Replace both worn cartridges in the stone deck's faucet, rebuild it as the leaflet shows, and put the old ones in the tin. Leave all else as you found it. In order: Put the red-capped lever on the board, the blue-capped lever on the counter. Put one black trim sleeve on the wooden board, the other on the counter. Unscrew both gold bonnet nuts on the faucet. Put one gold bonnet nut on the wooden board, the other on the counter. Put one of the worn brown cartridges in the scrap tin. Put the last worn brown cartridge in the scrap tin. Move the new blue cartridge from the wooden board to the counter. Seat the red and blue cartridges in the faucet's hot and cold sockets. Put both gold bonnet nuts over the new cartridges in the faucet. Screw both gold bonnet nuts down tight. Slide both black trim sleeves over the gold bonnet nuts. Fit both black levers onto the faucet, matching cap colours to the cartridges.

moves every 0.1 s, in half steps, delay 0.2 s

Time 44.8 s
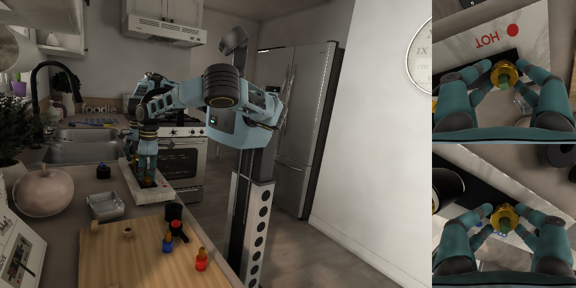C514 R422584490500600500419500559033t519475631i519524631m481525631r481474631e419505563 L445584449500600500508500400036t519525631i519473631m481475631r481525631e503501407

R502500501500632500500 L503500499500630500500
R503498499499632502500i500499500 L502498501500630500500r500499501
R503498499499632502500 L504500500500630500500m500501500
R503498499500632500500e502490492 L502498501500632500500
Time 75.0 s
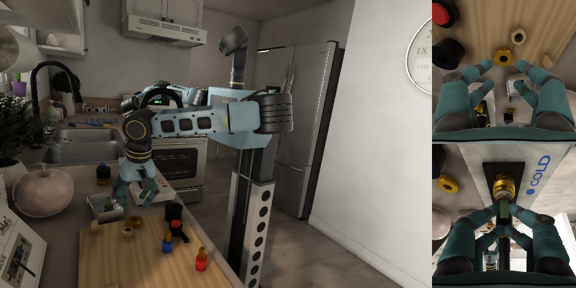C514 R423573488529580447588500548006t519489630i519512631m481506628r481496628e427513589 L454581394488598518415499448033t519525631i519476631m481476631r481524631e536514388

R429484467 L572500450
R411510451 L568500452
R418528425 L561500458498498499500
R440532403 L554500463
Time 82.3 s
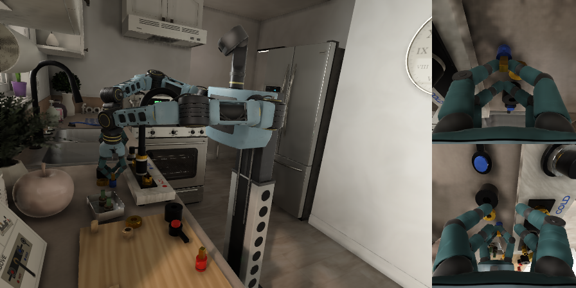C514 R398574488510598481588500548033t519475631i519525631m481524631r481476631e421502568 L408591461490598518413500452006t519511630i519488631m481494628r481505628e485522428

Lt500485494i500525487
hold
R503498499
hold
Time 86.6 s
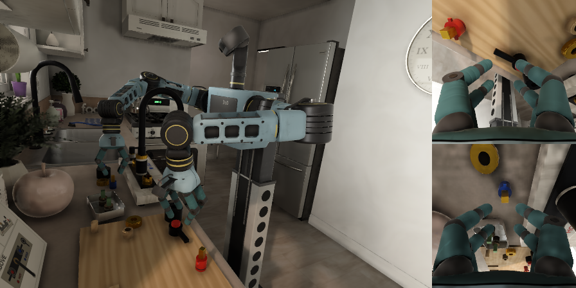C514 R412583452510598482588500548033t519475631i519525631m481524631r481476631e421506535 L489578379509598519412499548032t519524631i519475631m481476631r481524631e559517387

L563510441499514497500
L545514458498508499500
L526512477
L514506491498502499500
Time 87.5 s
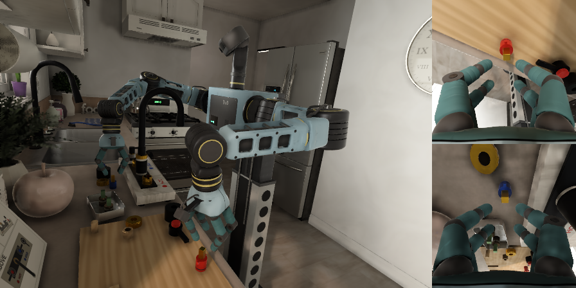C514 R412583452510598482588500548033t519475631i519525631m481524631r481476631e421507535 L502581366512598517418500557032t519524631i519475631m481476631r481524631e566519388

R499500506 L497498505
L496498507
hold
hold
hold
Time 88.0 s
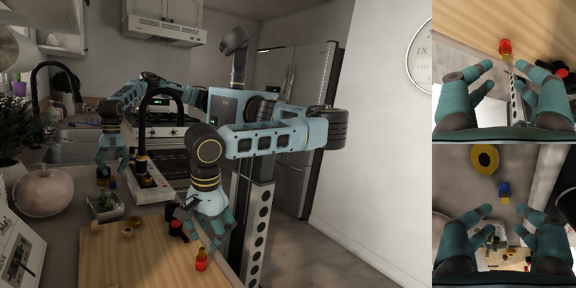C514 R412584453510598482588500548033t519475631i519525631m481524631r481476631e421507535 L502581366512598517418500557032t519524631i519475631m481476631r481524631e565519388

R502500505t500501500i500498500m500499500r500501500 L501500503500498500500t500499500i500501500m500501500r500499500
R503512506500498500500t500505500i500495500m500495500r500505500 L500512504500492500500t500495500i500505500m500505500r500495500
R503526506500496500500i500495500 L499524506500486500500t500495500
R503532506t500505500i500495500m500495500r500505500 L499532506500486500500t500495500i500505500m500505500r500495500
R503532504t500505500i500495500m500495500r500505500 L500530504500490500500t500495500i500505500m500505500r500495500
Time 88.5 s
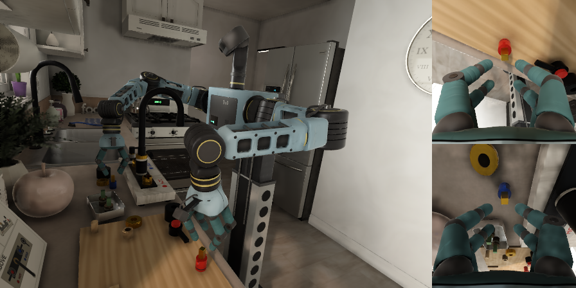C514 R412584453510598482588500548030t519477631i519523631m481523631r481477631e421507535 L502582366511598518417500555030t519523631i519477631m481477631r481523631e565519388

R501524503t500505500i500495500m500495500r500505500 L501524503t500495500i500505500m500505500r500495500
R501518503t500505500i500495500m500495500r500505500 L501516503t500495500i500505500m500505500r500495500
Rt500505500i500495500m500495500r500505500 L501508503t500495500i500505500m500505500r500495500
Rt500505500i500495500m500495500r500505500 Lt500496500i500505500m500505500r500495500
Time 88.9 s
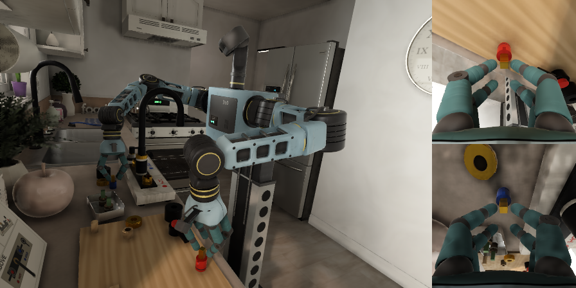C514 R413590453510598482587500549017t519484631i519517631m481517631r481483631e421509534 L501587367511598519413500550017t519516631i519483631m481483631r481517631e565520388

Rt500501500i500498500m500499500r500501500 Lt500498499i500503499m500503499r500497499
Rt500506497i500490495m500491496r500508496 Lt500493496i500512495m500510495r500489495
Rt500511495i500481491m500483492r500516492 Lt500487494i500520490m500518491r500482491
Rt500515493i500477488m500480489r500520489 Lt500485493i500523488m500519489r500481489
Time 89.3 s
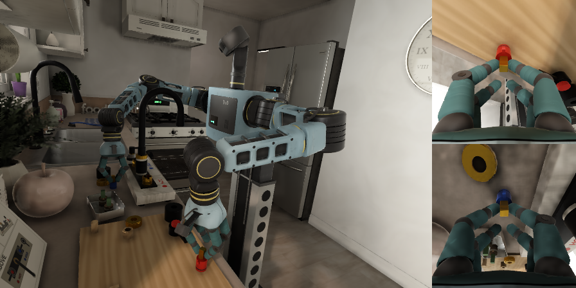C514 R413591453510598482587500549010t519488631i519513632m481512631r481488631e421510534 L501588367510598518413500550009t519512631i519487631m481489631r481511631e564520388

Li500523488m500516491r500484491
Rt500515493i500477488m500484491r500516492
R500494504 L500492504
R500490504e502492496 L500482504
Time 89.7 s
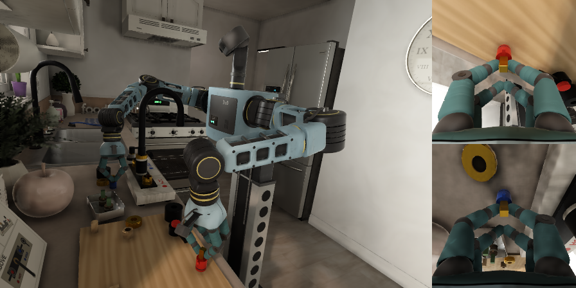C514 R413591453510598482587500549006t519489630i519511631m481505628r481494628e421510534 L501589367510598519413500550006t519510630i519488631m481495628r481505628e564520388

R501482503 L496468512500496500500
R502474505 L488456523500492500500
R496466516 L469454549500486500500
R489458530 L451458576500478500500
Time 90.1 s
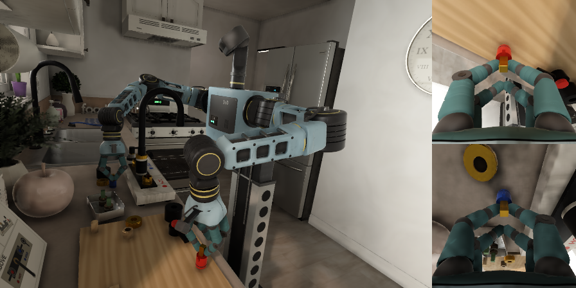C514 R412589453510598482587500549006t519489630i519511631m481505628r481494628e421508535 L501585368510598519412500548006t519510630i519488631m481495628r481505628e565519388

R478456550 L435466597500472500500e469484495
R473458565 L431472606500468500500e461484493
R469464576 L427476608500464500500e458480494
R470466583 L429478609502462501500
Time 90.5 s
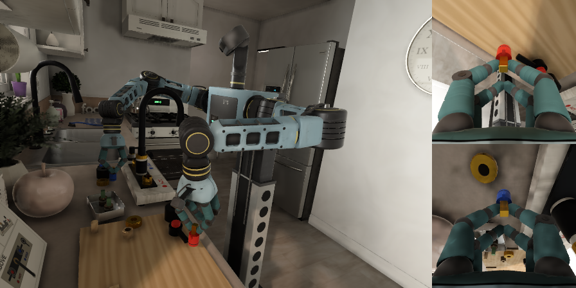C514 R411583457510598482587501549006t519489630i519511631m481505628r481494628e420505539 L494579378508598519408500538006t519510630i519488631m481495628r481505628e563518388

R480464585 L429478609502460501500
R496462584501502498500 L428480611502458501500
R522460577 L428480611502456501500
R545460565 L428480611502456501500
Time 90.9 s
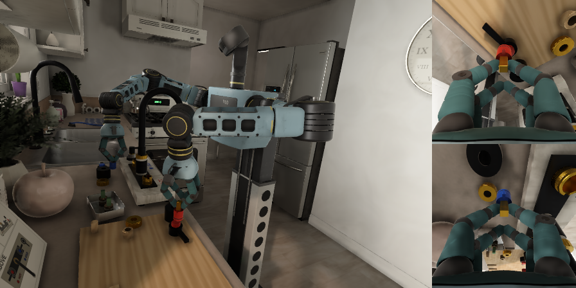C514 R406577471510598481587501549006t519489630i519511631m481505628r481494628e419502553 L481575397504598520401500517006t519510630i519488631m481495628r481505628e555515387

R566462551 L429478609501458503500e424474507
R575468537 L429478609501458503500
R571482528503500499500e513480527 L429478609501460503500
R561496521 L429478609502460501500
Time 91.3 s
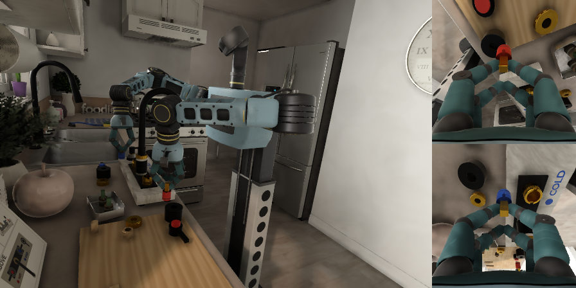C514 R413569483510598481588501548006t519489630i519511631m481505628r481494628e422498568 L466571418498598520401500488006t519510630i519488631m481495628r481505628e539510387

R542512515 L429480609502462501500
R525520509 L427482608502466501500
R512516504 L431488604501470503500
L440496593501476503500
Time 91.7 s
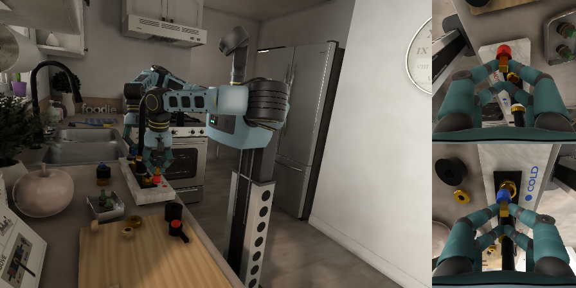C514 R423569487510598482588500548006t519489630i519511631m481505628r481494628e423496571 L454568437493598519406501465006t519510630i519488631m481495628r481505628e523506393

R504502502 L457512568501484503500
L474526541
L491524518501496503500
hold
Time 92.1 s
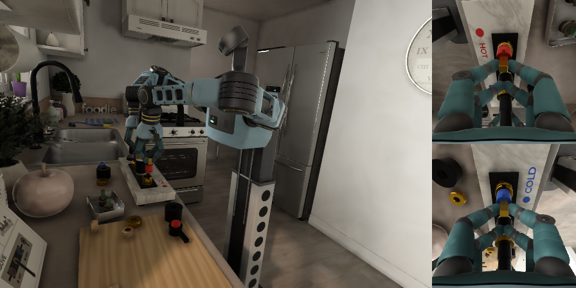C514 R423571487510598482588500548006t519489630i519511631m481505628r481494628e423497571 L443568452491598518412500453006t519510630i519488631m481495628r481505628e511505399

hold
hold
hold
hold
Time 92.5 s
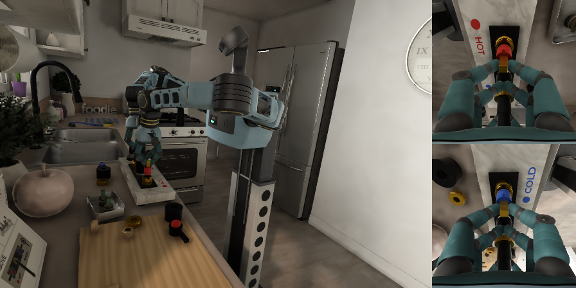C514 R423571487510598482588500548006t519489630i519511631m481505628r481494628e423497571 L442571453490598518412500452006t519510630i519488631m481495628r481505628e510506400

hold
R503498499
R504498497 L504500497
hold
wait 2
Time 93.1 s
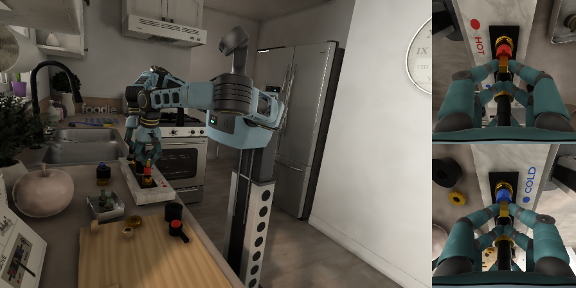C514 R424571487510598482588500548006t519489630i519511631m481505628r481494628e423497570 L442571453490598518412500452006t519510630i519488631m481495628r481505628e511506399

hold
R501500503499498502500 L502500501500502500500
R503504504499496502500 L501502503
R503506504500496500500 L501506503
R504510502 L502510501
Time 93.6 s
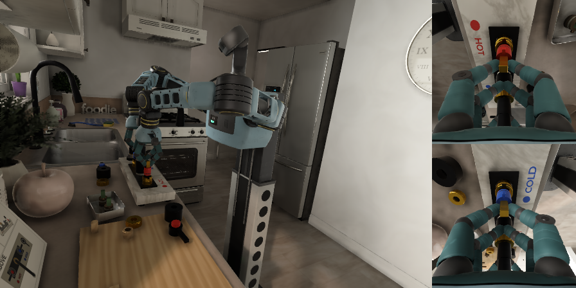C514 R423571487510598482587500549006t519489630i519511631m481505628r481494628e423497570 L442571453490598518412500452006t519510630i519488631m481495628r481505628e511506399

R502514501 L503516499
R503520499 L504520500
R503522499 L504522500
R502524501 L504522502
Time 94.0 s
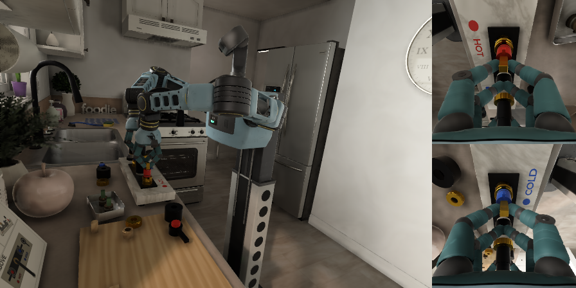C514 R424573487511598482587500550006t519489630i519511631m481505628r481494628e423498570 L442573453490598518412500453006t519510630i519488631m481495628r481505628e510507400

R502524501 L502522501
R502522501 L502522501
R502516501 L502518501e494504503
R504512502 L503512499e496500503
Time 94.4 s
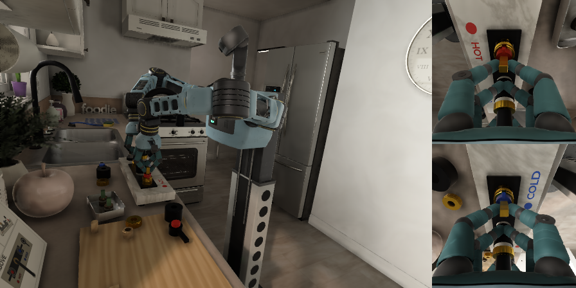C514 R423578487511598482587500550006t519489630i519511631m481505628r481494628e422499569 L442578453490598518412500453006t519510630i519488631m481495628r481505628e509509400

L503506499t500487494i500524487
hold
R502504501
hold
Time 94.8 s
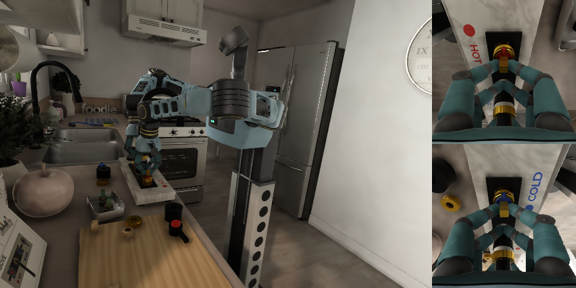C514 R424579487510598482587500550006t519489630i519511631m481505628r481494628e422500569 L442579453490598518412500453006t519511630i519489630m481495628r481505628e509509400

hold
Rt500511496i500482492m500488494r500512494 Lt500490496i500518492m500512494r500488494
Rt500504499i500494498m500496498r500504498 Lt500496499i500506498m500504498r500496498
R501502503t500499500i500501500m500501500r500499500 Lt500501500i500499500m500499500r500501500
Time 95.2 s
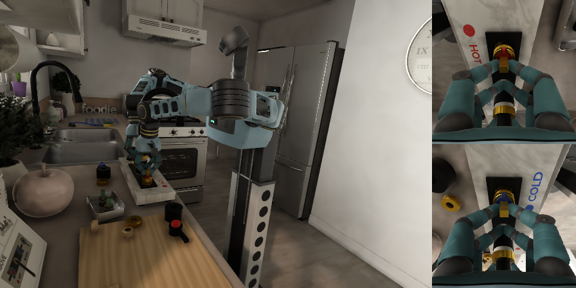C514 R424579487510598482587500550006t519489630i519511631m481505628r481494628e421500569 L442579453490598518412500453006t519511630i519489630m481494628r481505628e509509400

Rt500497500i500503500m500503500r500497500 Lt500503500i500497500m500497500r500503500
Rt500495500i500505500m500505500r500495500 Lt500505500i500495500m500495500r500505500
Rt500482500i500517500m500519502r500482502 Lt500518500i500482500m500482502r500518502
Rt500480500i500520500m500524502r500477502 L504496502t500520500i500480500m500477502r500523502
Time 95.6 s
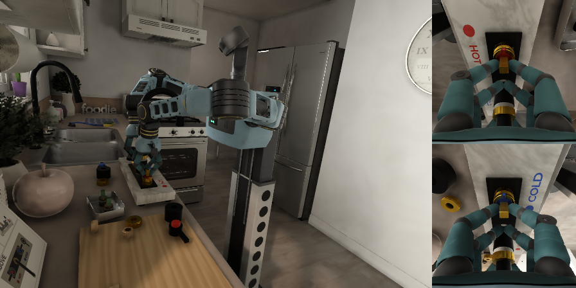C514 R423580487510598482587500550013t519486631i519515631m481508629r481491628e422500569 L442580453490598518412500453013t519514630i519485631m481491628r481509628e509509400

R504498500m500520502r500480502 L504496502t500515500i500485500m500480502r500520502
Rt500494500i500508500m500512501 Lr500513501
Rm500506500 Lm500494500
Rm500503500r500497500 Lm500497500
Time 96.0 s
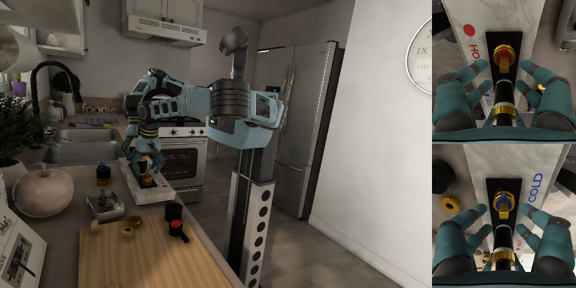C514 R424580487510598482587500550050t519466631i519533631m481531631r481469631e422500569 L442579453490598518412500453050t519533631i519467631m481469631r481531631e509509400

hold
R502498501
R502496501
R502492501 L502492501
R503480499 L503476499
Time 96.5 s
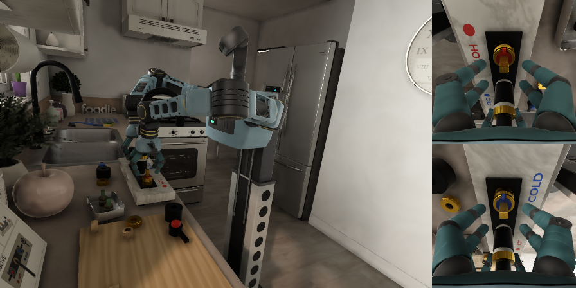C514 R423580487511598482587500550051t519466631i519534631m481533631r481466631e422500569 L442580453490598518412500453051t519534631i519466631m481467631r481533631e509509400

R501468498 L503460495
R490454488502500501500 L507456470496500498500
R475452475504500505500 L512462439493500496500
R454470455509500505500 L515488406491500495500
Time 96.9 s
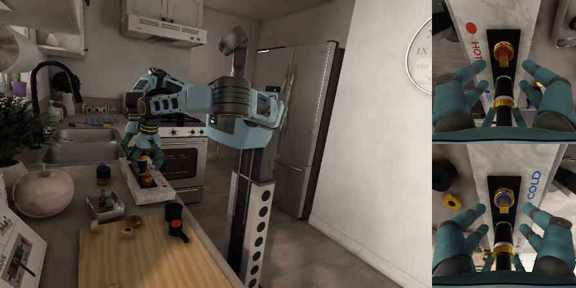C514 R423575487510598482587500550051t519466631i519534631m481533631r481466631e422499569 L443574452490598518412500453051t519534631i519466631m481467631r481534631e511507399

R436496437512502507500e491492409 L518518385490500493500
R426522427514502507500e492504392 L518538376487500491500
R424538426515502510500 L519546374484498492500
R429552433514502512500 L519548379484498492500
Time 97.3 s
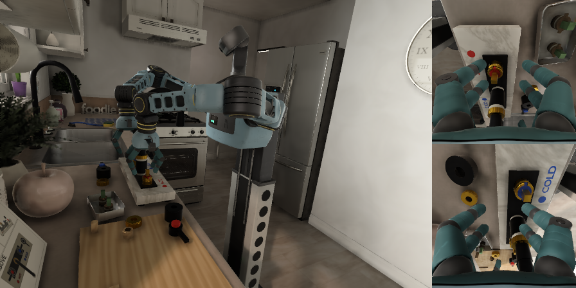C514 R412573477508599489587499549051t519466631i519534631m481533631r481466631e421497556 L445575433494599512412500452051t519534631i519466631m481467631r481534631e517507395

R439562440512502511500 L520548381486500493500
R454572455511502510500 L520546386488500493500
R467576469507502508500 L518546394488500496500
R480568483503500506500 L512544418490500497500
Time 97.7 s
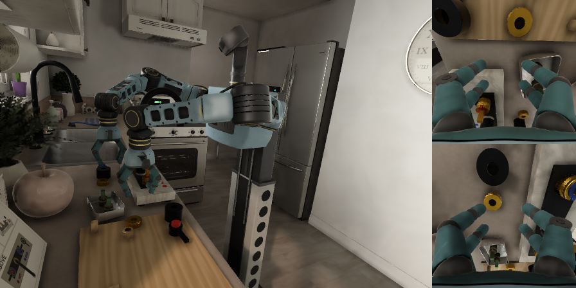C514 R401581467503600497587498548052t519466631i519534631m481533631r481466631e421502541 L447583414498600505412501452051t519534631i519466631m481467631r481534631e521510393

R490554493502500505500 L509538444
R497532501 L506524472
R501516503
hold
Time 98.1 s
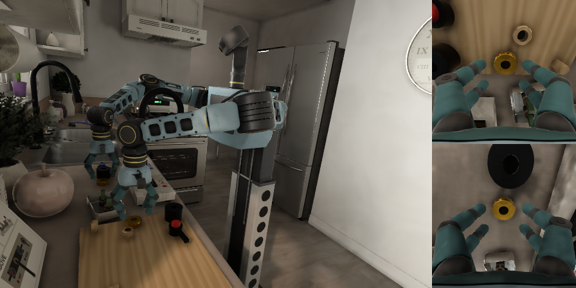C514 R398592464501600500588499548052t519466631i519534631m481533631r481466631e421509532 L449590400500600501412500452051t519534631i519466631m481467631r481534631e523514391

hold
hold
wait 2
R503498504 L500498504
R502498505
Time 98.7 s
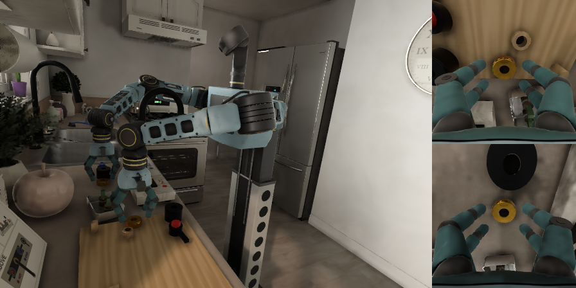C514 R398594464500600500588500548052t519466631i519534631m481533631r481466631e421510532 L450591399500600500412500452051t519534631i519466631m481467631r481534631e523515391

hold
hold
hold
R501510503t500505500i500495500m500495500r500505500 L501512503t500495500i500505500m500505500r500495500
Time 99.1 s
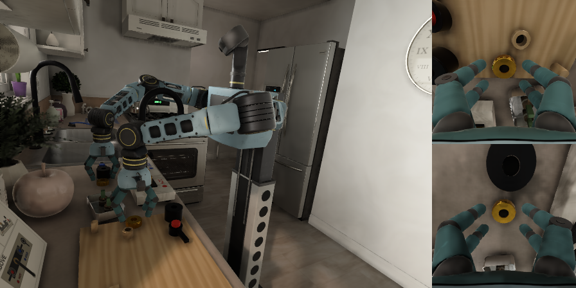C514 R398594464500600500588500548052t519466631i519534631m481533631r481466631e421510532 L449591399500600500412500452051t519534631i519466631m481467631r481534631e523514391

R501522503 L501524503
R501528503t500505500i500495500m500495500r500505500 L502528501t500495500i500505500r500495500
R501526503t500505500i500495500m500495500r500505500 L502526501t500495500i500505500m500505500r500495500e486508504
R501520503t500505500i500495500m500495500r500505500 L502520501t500496500i500505500r500495500
R502514501t500505500i500495500m500495500r500505500 L502514501t500495500i500505500m500504500r500495500
